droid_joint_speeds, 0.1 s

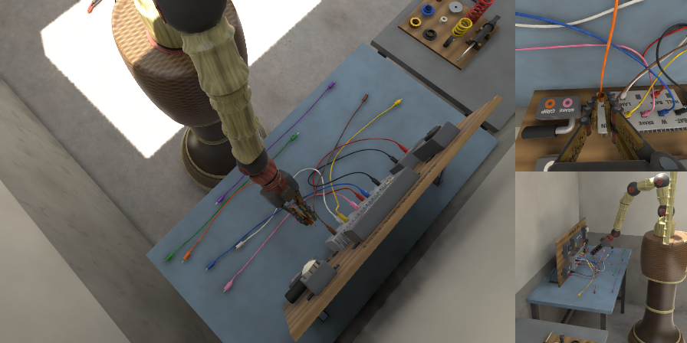R joints 5 14 83 67 -31 -32 14, 644 24 113, 68 22 -70, -27 96 3, 12. Torso joints 419. Base. Camera 679 -135 1046, -25 12 -96, 55 83 -4

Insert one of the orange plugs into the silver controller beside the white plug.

[-0.22, 0.35, -0.08, -0.37, 0.40, 0.11, -0.15, 1.00, 0.000, 0.000, 0.000, 0.00]
